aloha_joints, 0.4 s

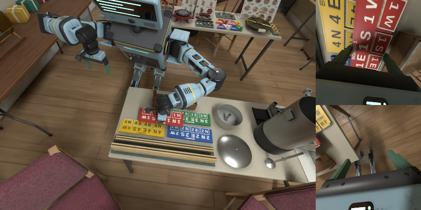R joints 150 38 -88 117 -64 97 -99, 409 -140 242, 0 0 -100, 0 -100 0, 110. L joints 130 53 -101 104 102 -89 -30, 481 279 55, -20 -4 -98, -96 -19 20, 93. Torso joints 295. Base. Camera 923 343 833, -55 -12 -83, -30 95 6
[2.271, 0.932, -1.769, 1.816, 1.782, -1.546, -0.517, 0.84, 2.619, 0.672, -1.536, 2.046, -1.109, 1.685, -1.734, 1.00, 0.295, 0.000, 0.000, 0.000]

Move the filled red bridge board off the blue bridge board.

[2.290, 0.787, -1.791, 1.920, 1.763, -1.452, -0.279, 0.82, 2.630, 0.670, -1.528, 2.041, -1.099, 1.693, -1.734, 1.00, 0.290, 0.000, 0.000, 0.000]
